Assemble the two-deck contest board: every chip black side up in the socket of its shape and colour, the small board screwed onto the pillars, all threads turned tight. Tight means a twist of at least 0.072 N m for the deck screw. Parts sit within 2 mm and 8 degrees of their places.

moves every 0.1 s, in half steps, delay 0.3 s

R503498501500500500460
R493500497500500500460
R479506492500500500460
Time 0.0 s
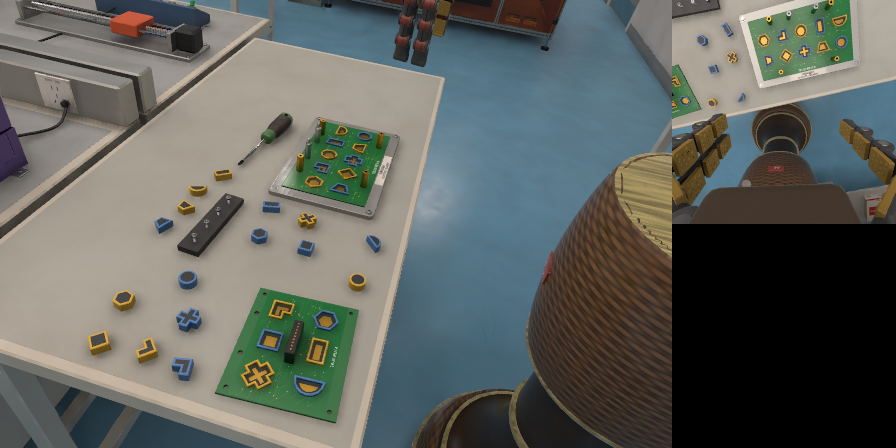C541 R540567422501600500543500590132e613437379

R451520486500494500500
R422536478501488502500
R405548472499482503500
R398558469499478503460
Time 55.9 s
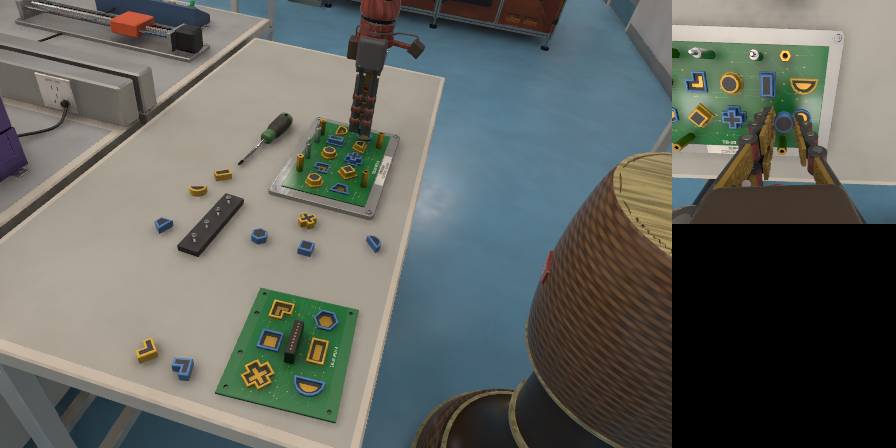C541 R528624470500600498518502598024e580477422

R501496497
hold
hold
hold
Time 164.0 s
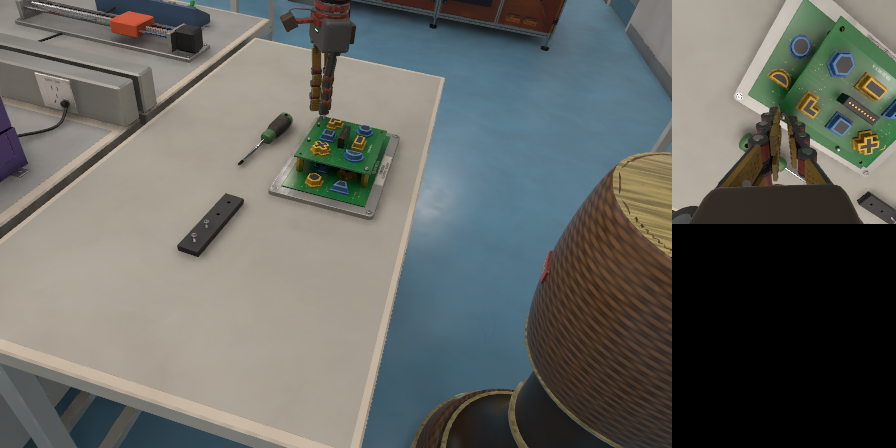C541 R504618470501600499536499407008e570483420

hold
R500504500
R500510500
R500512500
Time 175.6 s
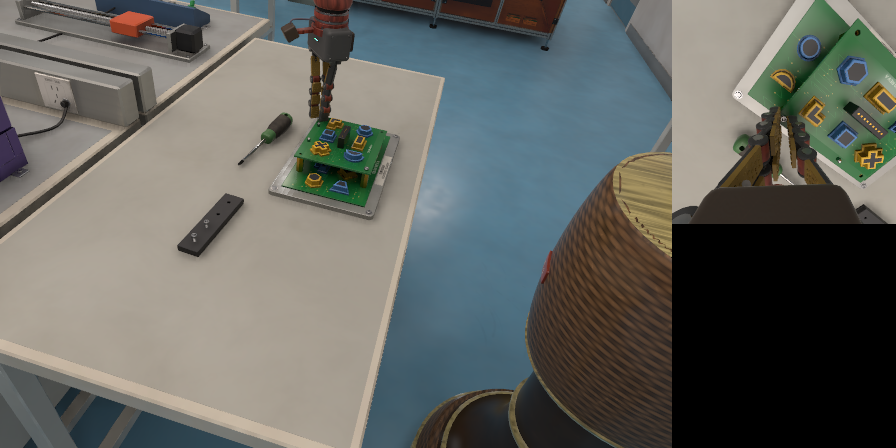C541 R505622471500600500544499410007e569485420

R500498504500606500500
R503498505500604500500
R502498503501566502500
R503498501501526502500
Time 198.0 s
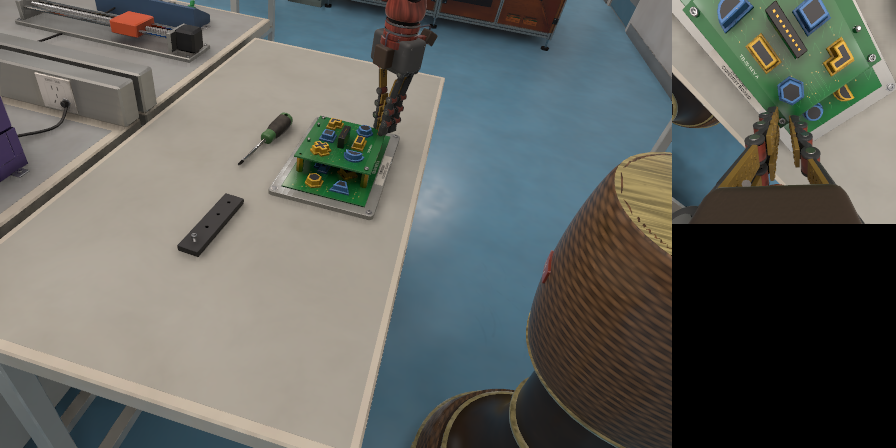C541 R536622462501600499435501576013e585471416

R507496522
R473498495
R460500471
R467498462
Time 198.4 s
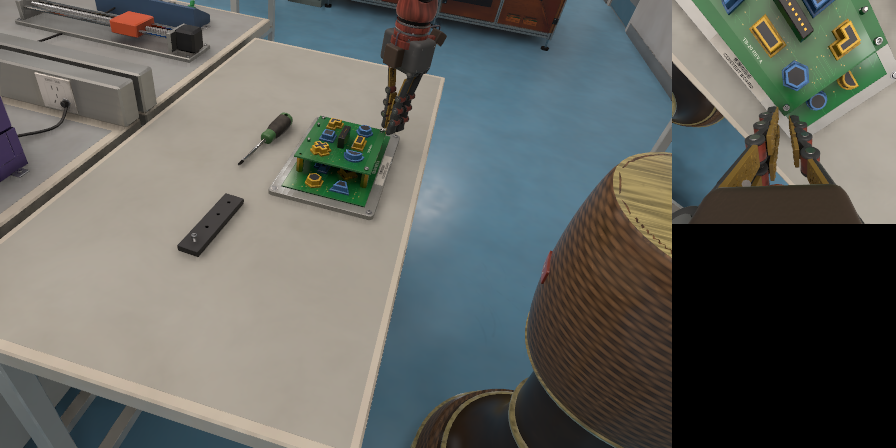C541 R542621467499600499435500576013e588470419

R492498472
R527496502
R549494529
R537496533
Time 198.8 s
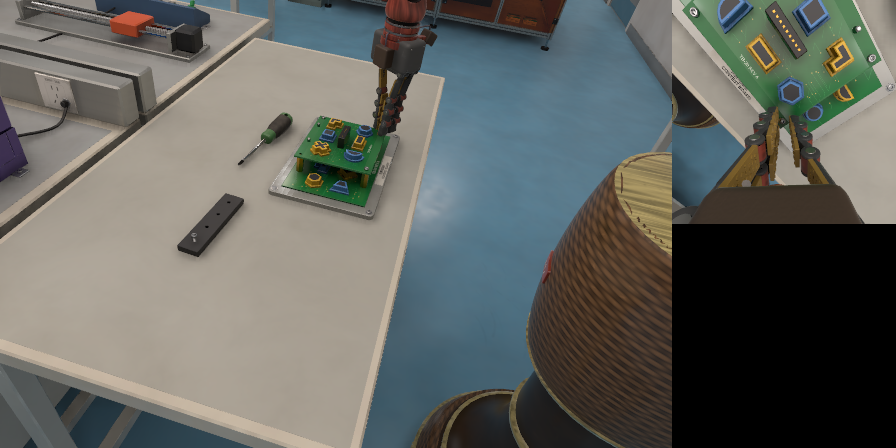C541 R536622462501600499435501576013e585471416

R507496522
R472498496
R459500469
R467500462
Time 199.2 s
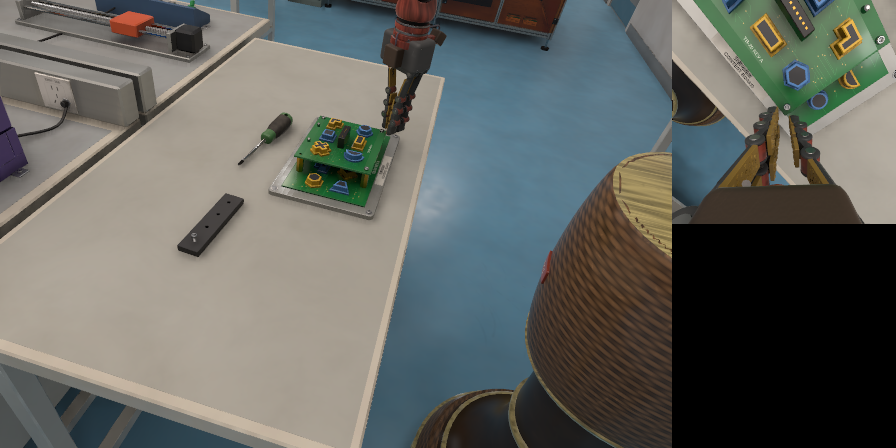C541 R542621467500600499435501576013e588470419

R492498472
R527494502
R549494529
R536496534
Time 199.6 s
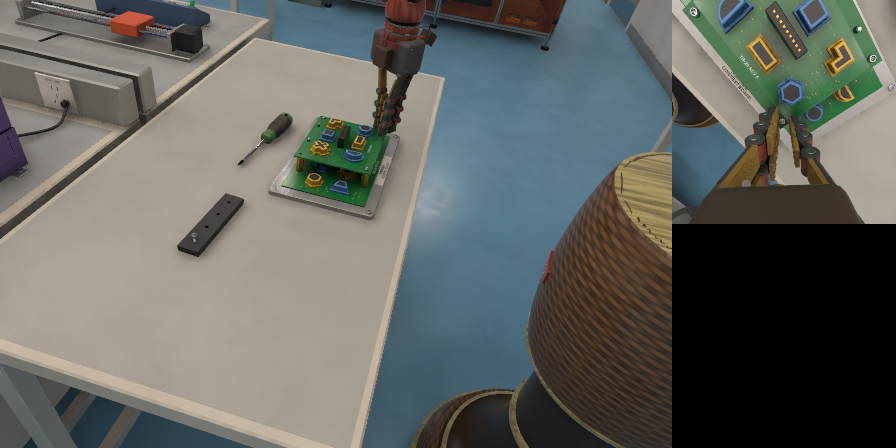C541 R536622462501600499435501576013e585471416

R506496520
R472498494
R460502471
R471504473
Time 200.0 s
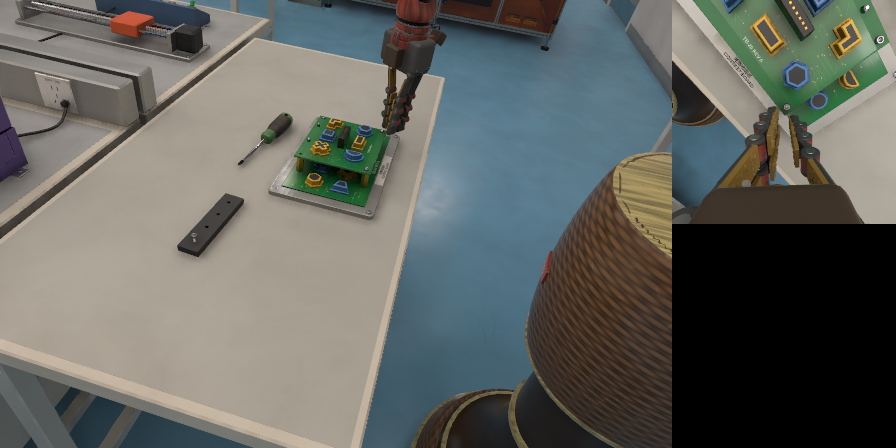C541 R542621467500600499435500576013e588470419

R486504485
hold
hold
R503502486
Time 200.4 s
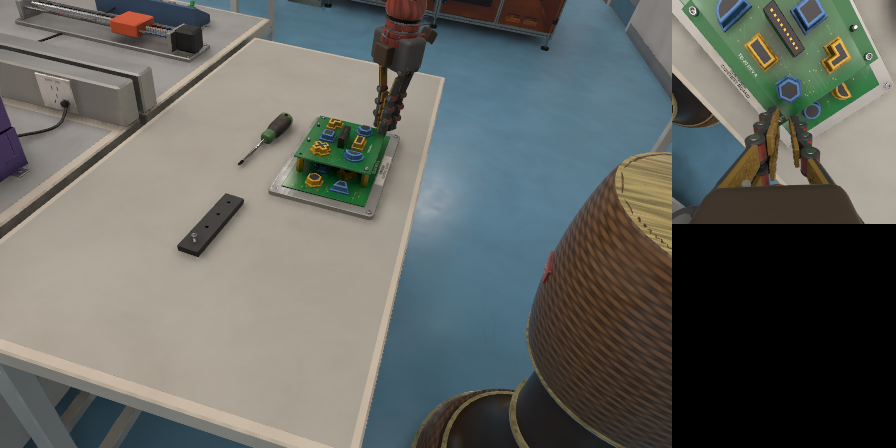C541 R536621464501600499435501576013e584471417

R507502481
R529500501
R545498526
R536498532
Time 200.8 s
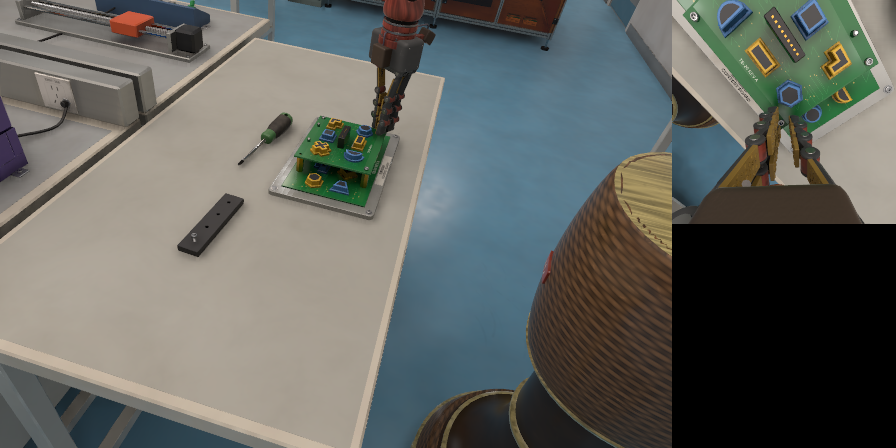C541 R536621462501600499435501576012e585471416

R508498521
R475496497
R462498469
R468498464
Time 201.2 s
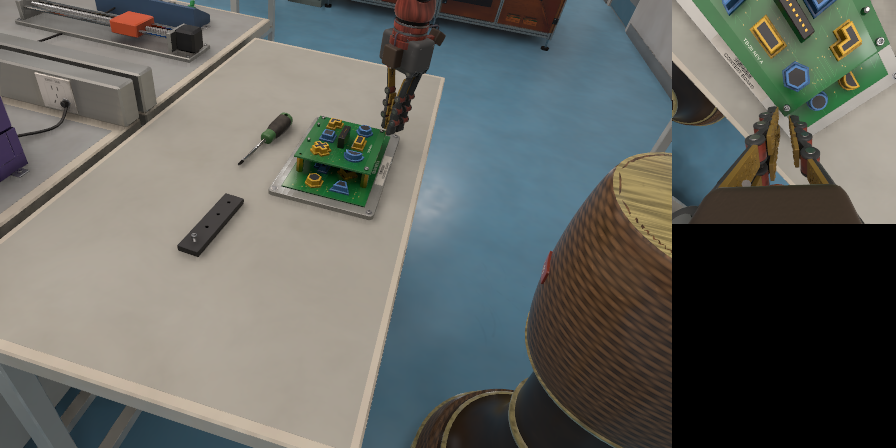C541 R542621467500600499435501576013e587471419

R492496472
R527496502
R547494530
R537496533
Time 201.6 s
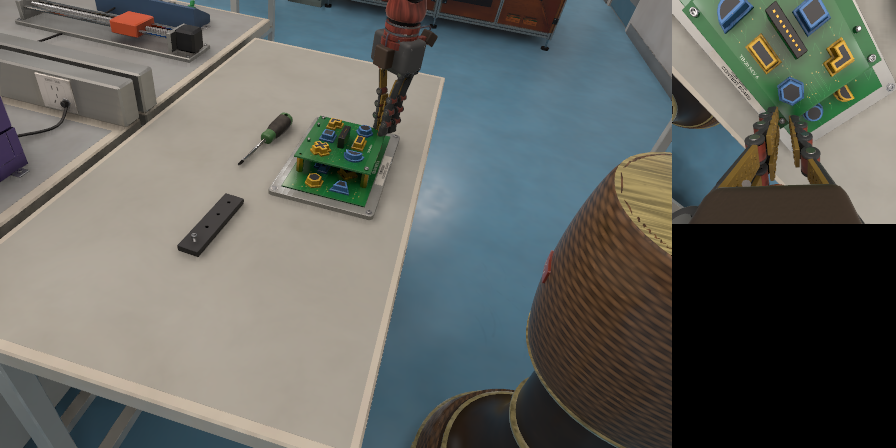C541 R536622463500600499435501576013e585471417

R507496522
R473498495
R460500471
R473504460
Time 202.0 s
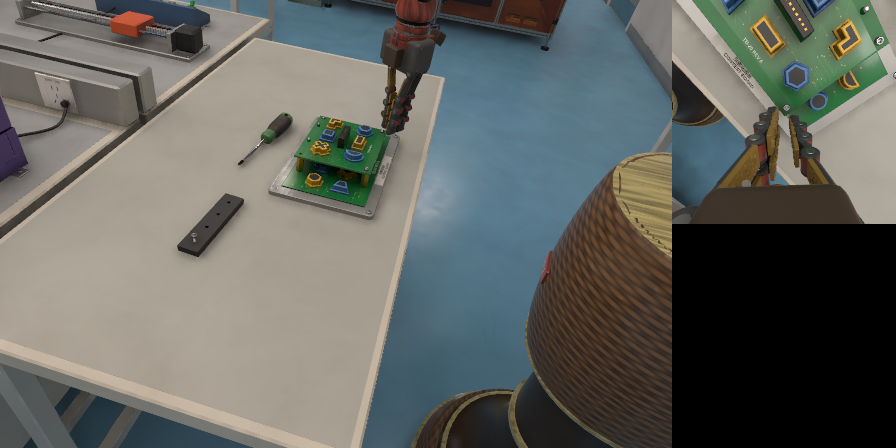C541 R542621467500600499435501576013e588471419

R491504468
R525500498
R546494528
R536494534
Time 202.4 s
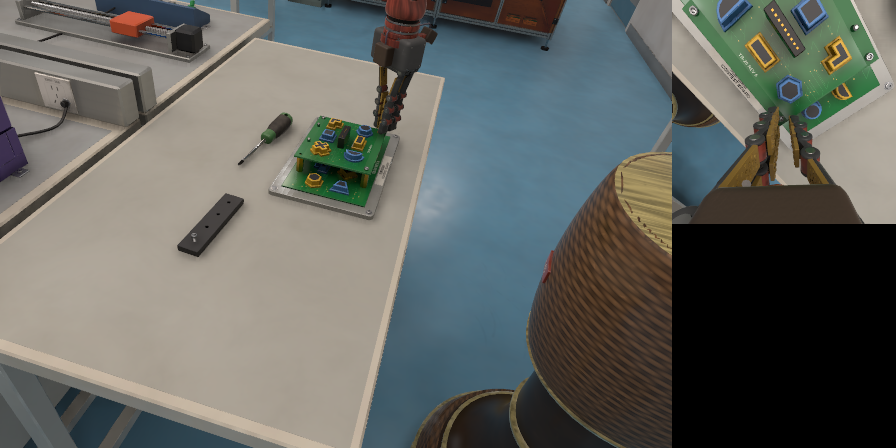C541 R536621462501600499435501576013e585471416

R509496522
R473498495
R461502468
R469502458
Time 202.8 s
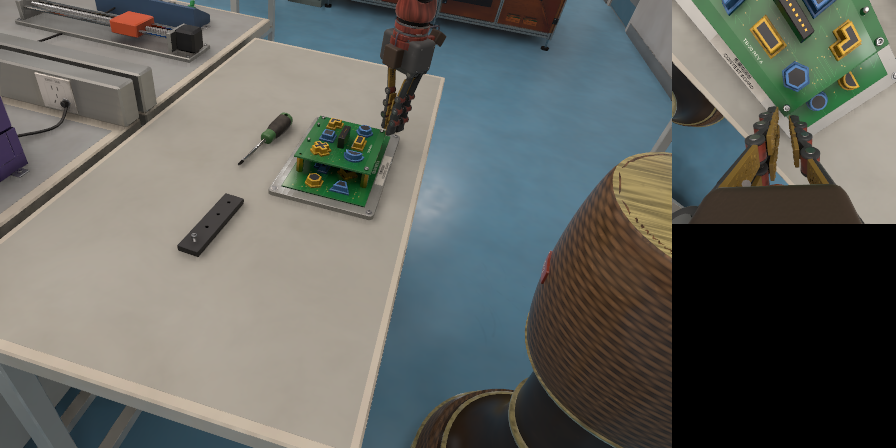C541 R542621467499600499435500576013e588470419

R489504467
R509502492
R519496512
R517496513
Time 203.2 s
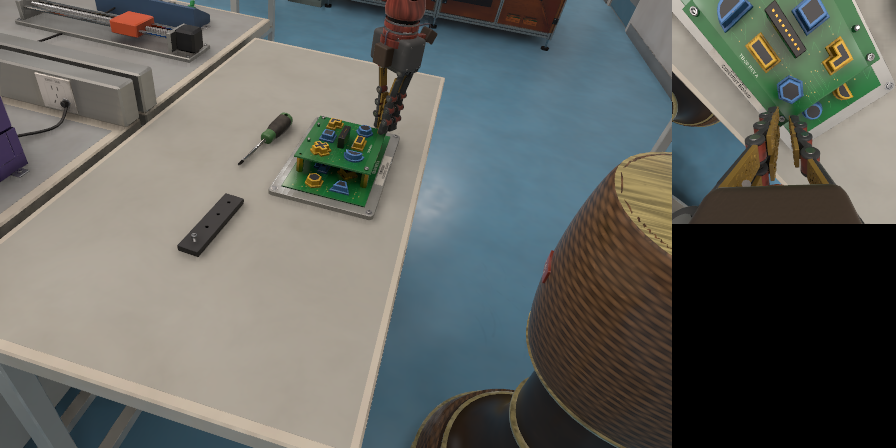C541 R536621463502600500435501576013e584471417

hold
hold
R502498499
R502498499500496500500
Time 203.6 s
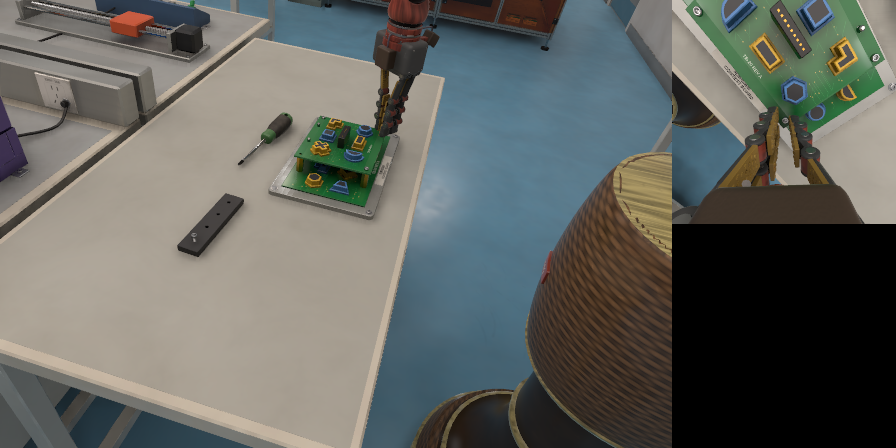C541 R538621464500600499435501576013e586470417

R500498500500480500500
R498498501502466499487
R498498501502474499500
R499498498500490500500
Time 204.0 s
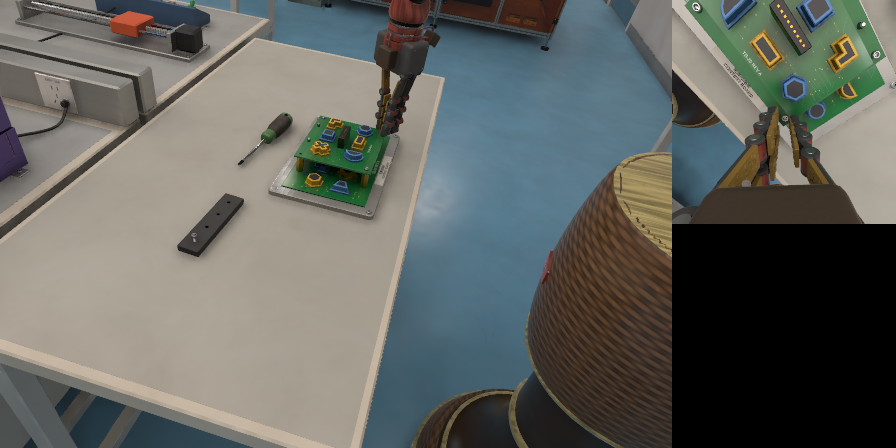C541 R538622464500600499433501574013e586471418

hold
R502498499
hold
hold
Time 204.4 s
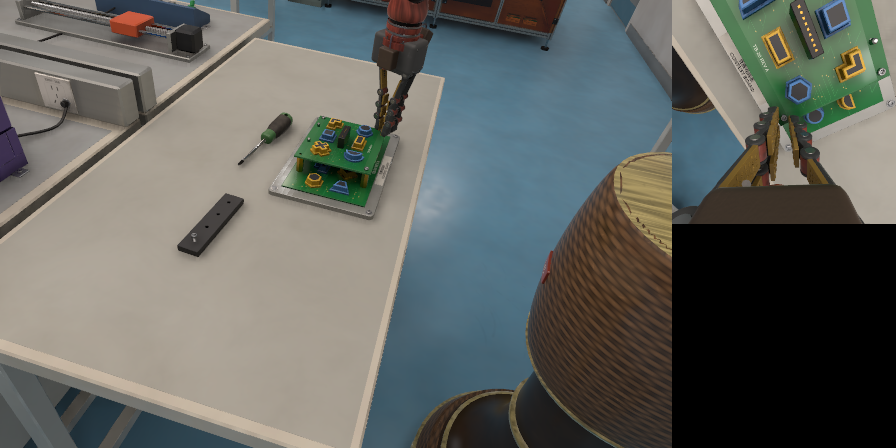C541 R538622464500600499423501563009e585471418

hold
R503498498500508500500
R504498495500544500500
R506498494500582500500
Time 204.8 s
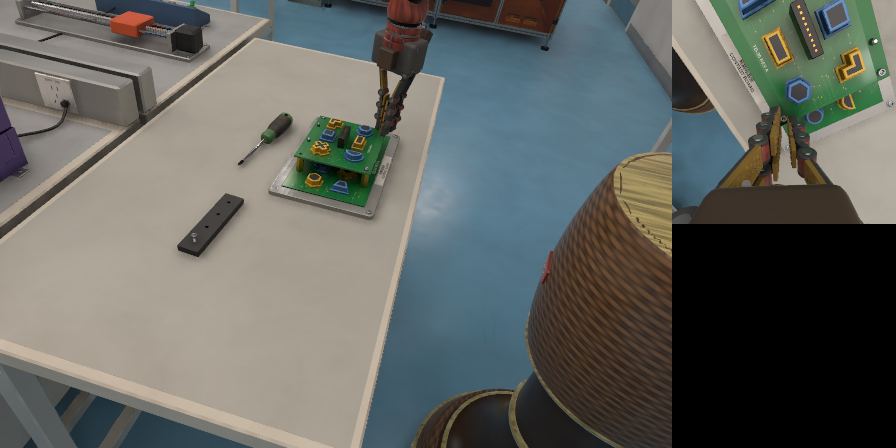C541 R538622464500600499423501564007e585471418

R505498492500602500500
R505498492500600500500
R503498493500564500500
R502498496499526498500
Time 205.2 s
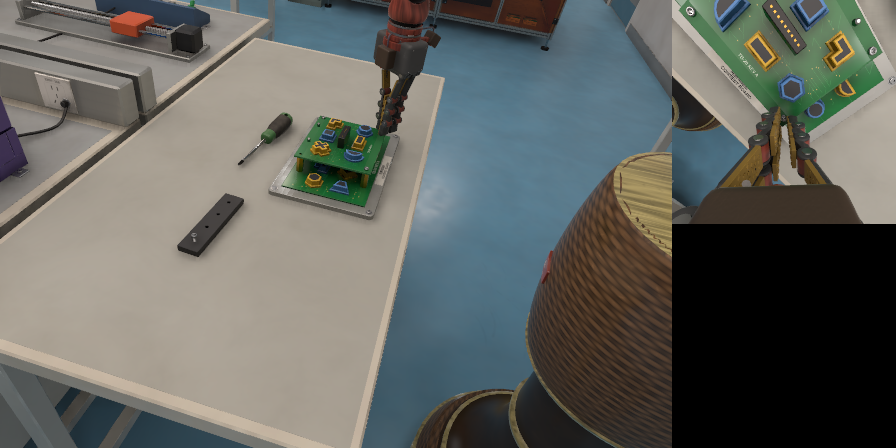C541 R538622464500600499454500589008e586471417

R501498497
hold
R501498497501498502510
R501498497500498500505
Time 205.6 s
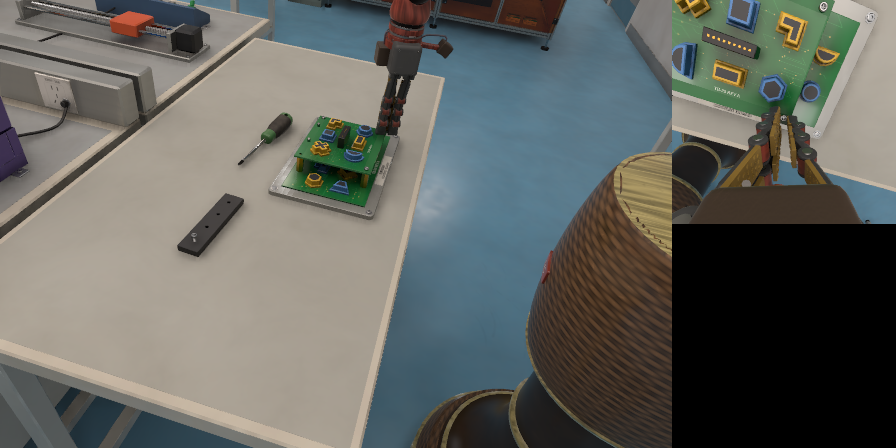C541 R538622463501600499491501600008e586471417

R501498497500500500500
hold
hold
hold
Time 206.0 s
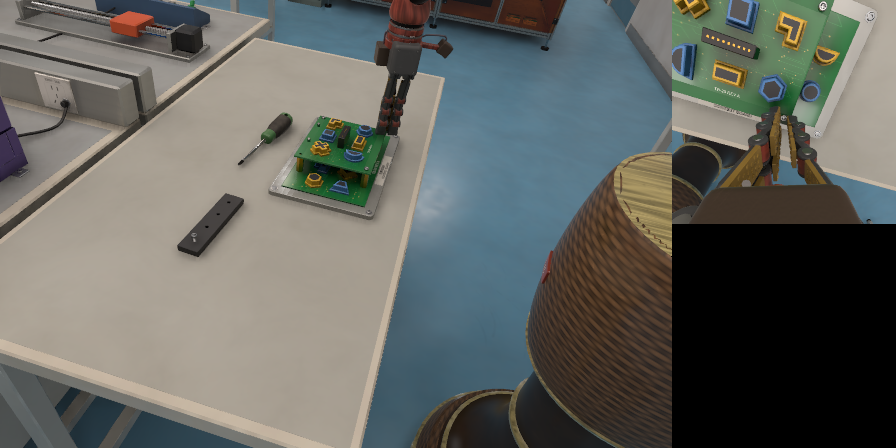C541 R538622463501600499490501600008e586471417

R502498499500494500500
R500498500500466500500
R499496503500436500500
R499496503500418500500
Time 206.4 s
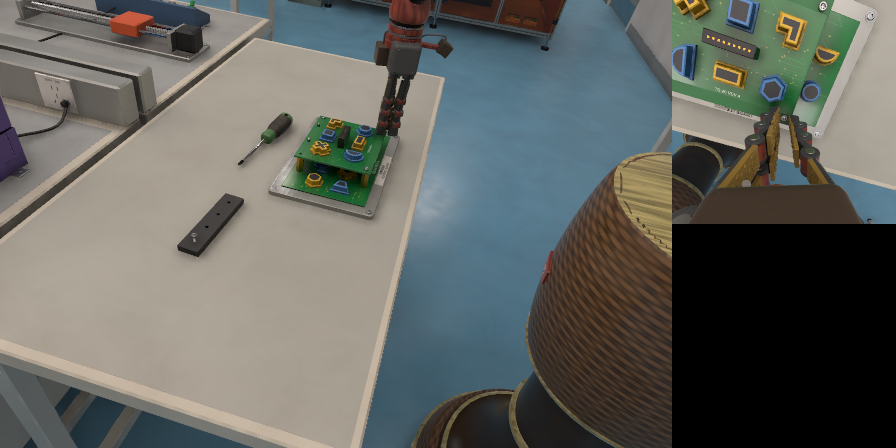C541 R538622463501600499490501600012e586470417

R503496505500420500500
R518494510500450500500
R530494514
R520494516
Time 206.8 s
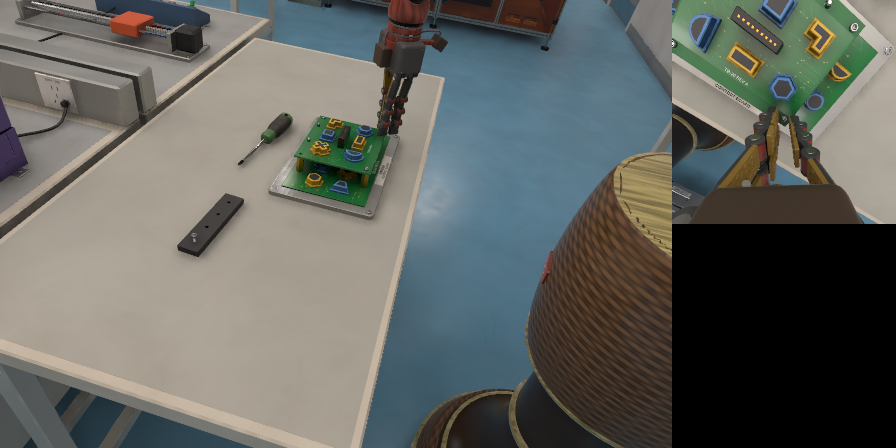C541 R538622464501600499447501585013e586471418

R497496514
R472498494
R462500469
R470502460
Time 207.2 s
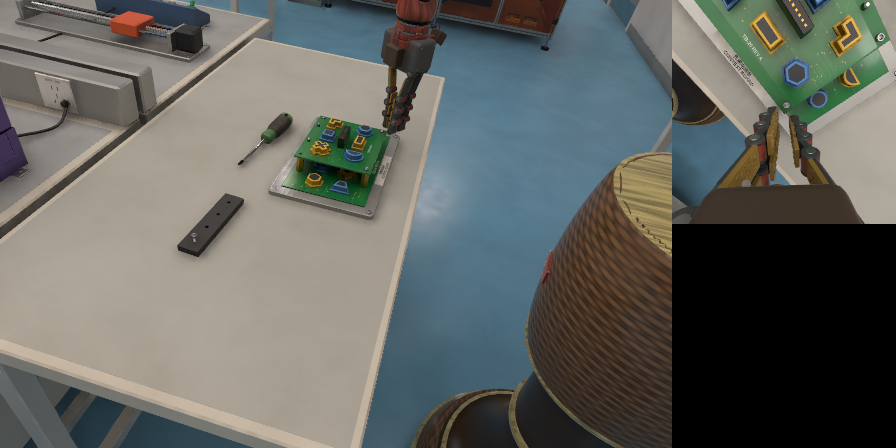C541 R542621467500600499435501576013e587471419

R491502468501500502500
R523500500
R546494528
R537494533
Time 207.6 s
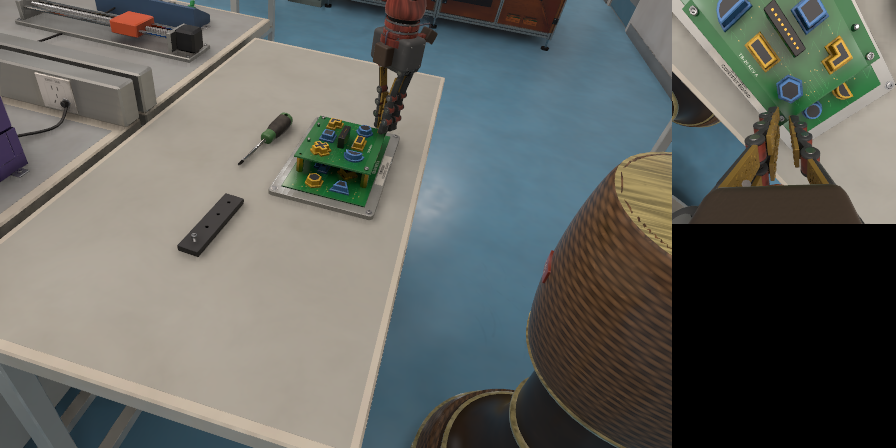C541 R536621462501600499435502576013e585471416

R509496522
R473496498
R460502471
R465500456
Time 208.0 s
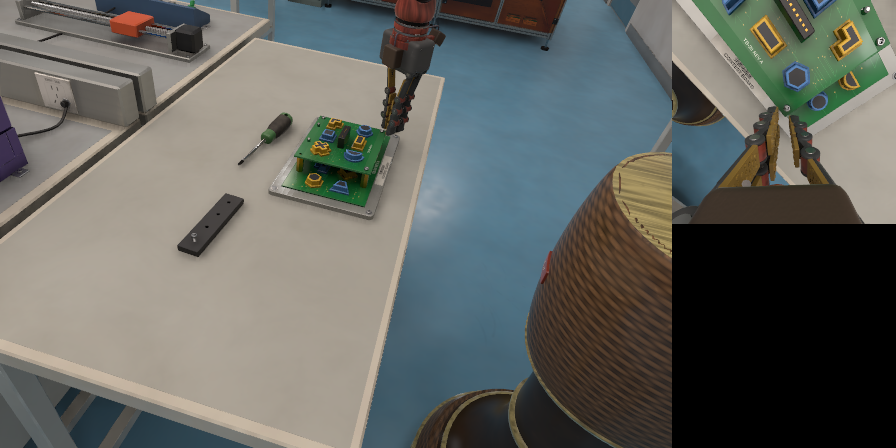C541 R542621467500600499435501576013e588471419

R473500453
R515502490
R548494531
R542496537
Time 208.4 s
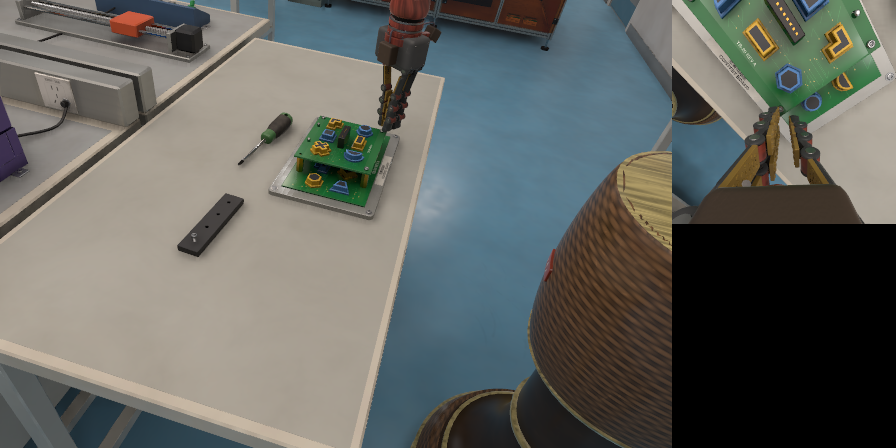C541 R537621463502600500435501576013e584471416

R512496523
R474496495
R459500469
R465500456
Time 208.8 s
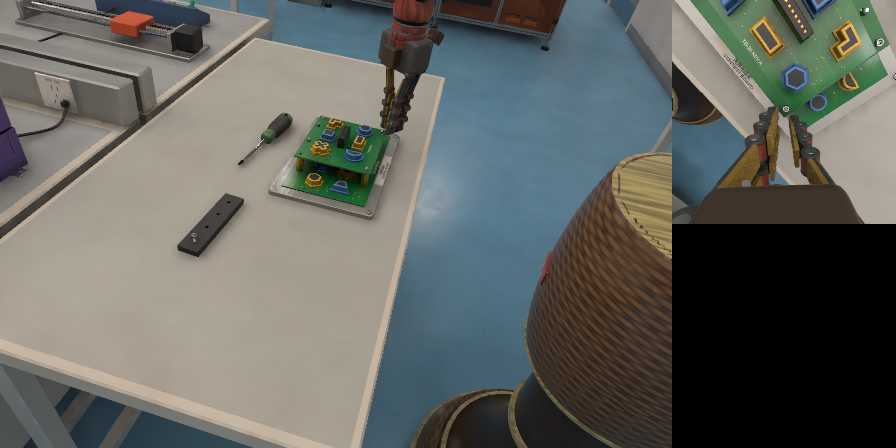C541 R542621467500600499435501576013e587471419

R473500453
R517502494
R548494531
R542494537
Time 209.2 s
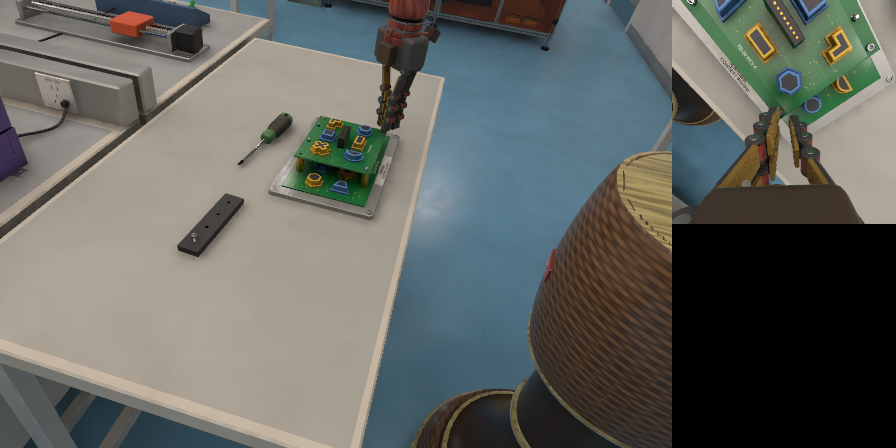C541 R536621462501600500435501576013e584471416

R512496523
R475498497
R460502471
R465500456
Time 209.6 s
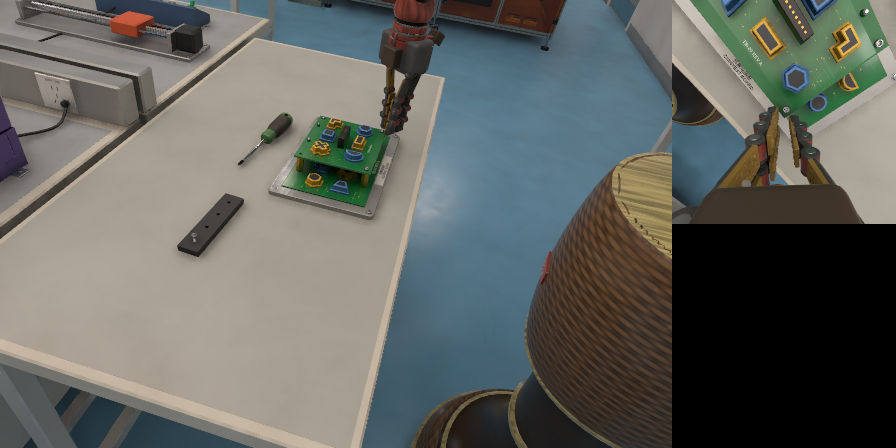C541 R542621467500600499435501576013e588471419

R472502452
R501504483
R519498512
R522496517
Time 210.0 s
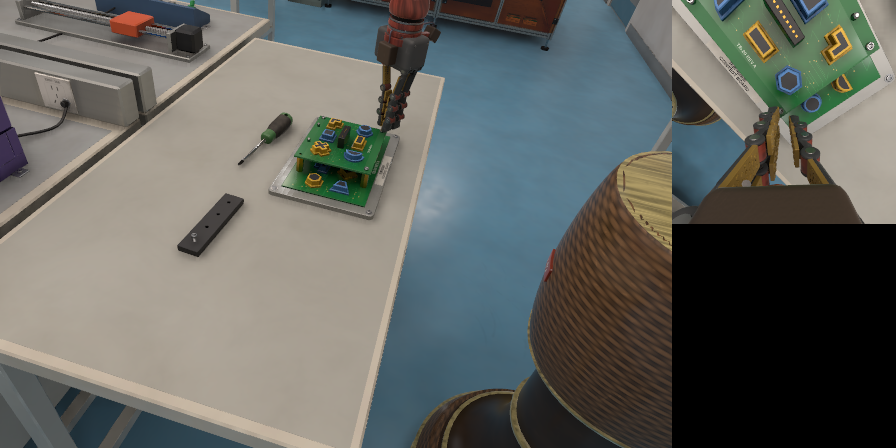C541 R536621462502600500435501576013e584471416

hold
hold
hold
R497498499500480500500
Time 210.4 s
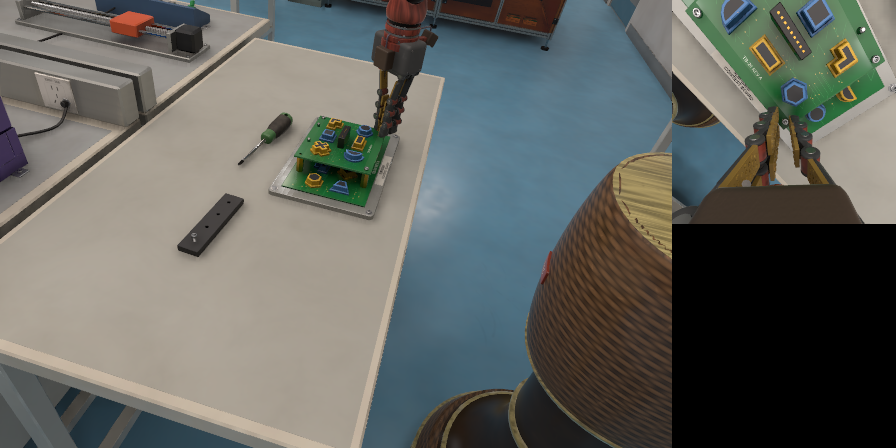C541 R538621463501600499435501576013e586471417

R498500501500464500487
R499498503500472500500
R502498499
hold
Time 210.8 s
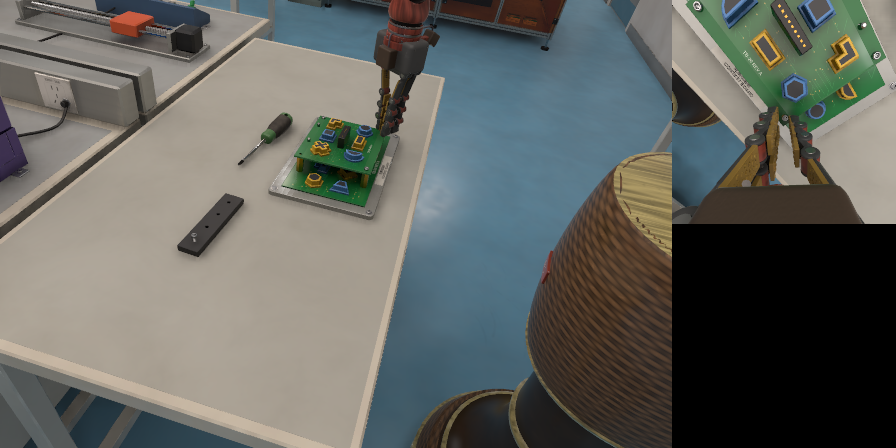C541 R538622464500600499428501570013e586471418

hold
hold
hold
hold
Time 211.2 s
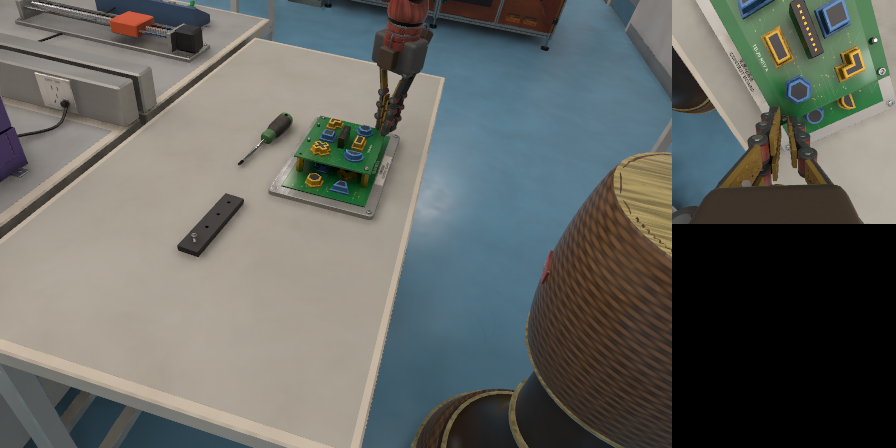C541 R538622464500600499423501564008e586471418

R501498497500506500500
R502498496500544500500
R503498493500584500500
R505498492500604500500
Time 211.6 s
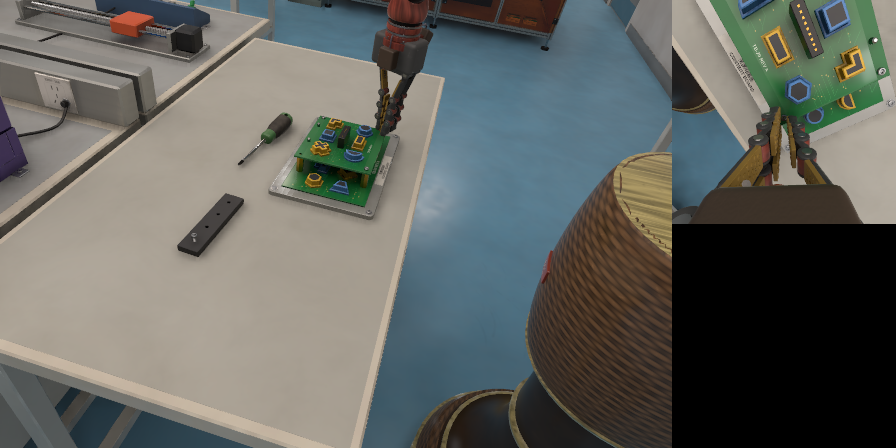C541 R538622464500600499423501564007e586471418

R503498493500600500500
R504498495500564500500
hold
R502498499500504500500
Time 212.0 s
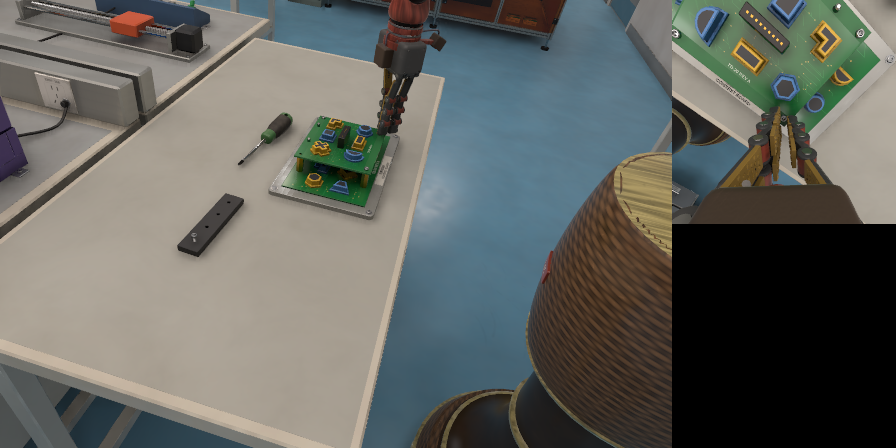C541 R538622463500600499471501596008e586471417

hold
hold
R502498499500500500510
R502498499500500500506
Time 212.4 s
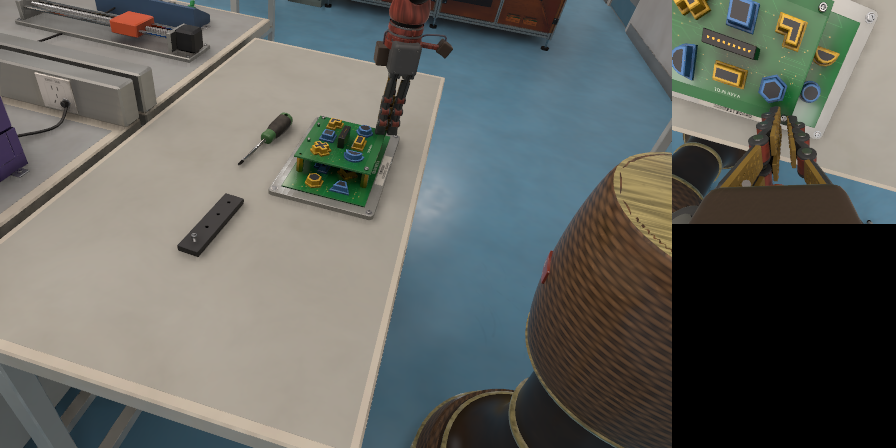C541 R538622463500600499490501600007e586471417

hold
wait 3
R502496496
R502488496
R500476496500500500504
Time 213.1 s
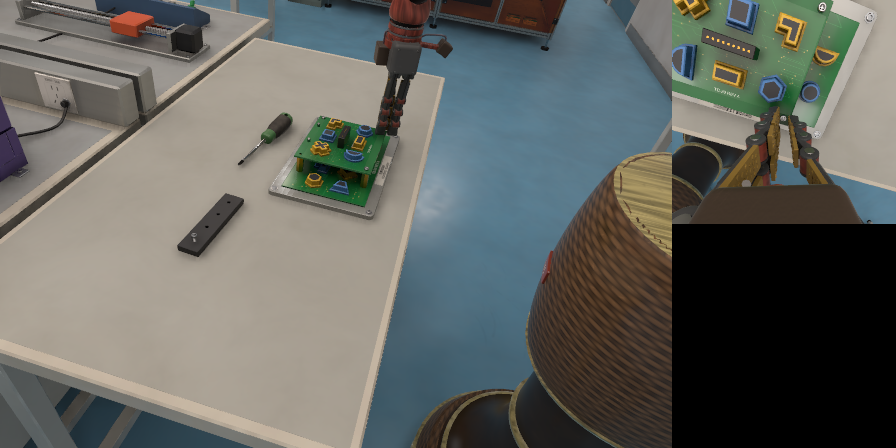C541 R538622463500600499490501600013e586471417

R492450491
R482432478
R454442449500504500500
R426468416500510500500
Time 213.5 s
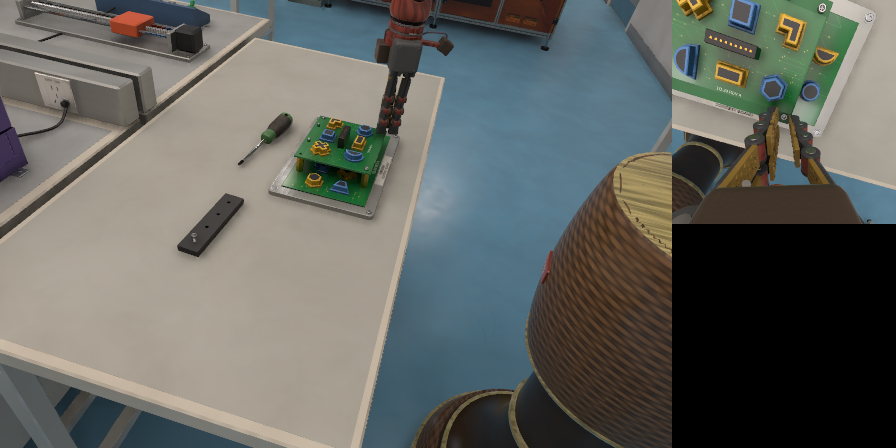C541 R538619463500600499490501600013e587468415

R410490401499514498500
R407496400499516498500
R411498403500516500500
R413498403499516503500
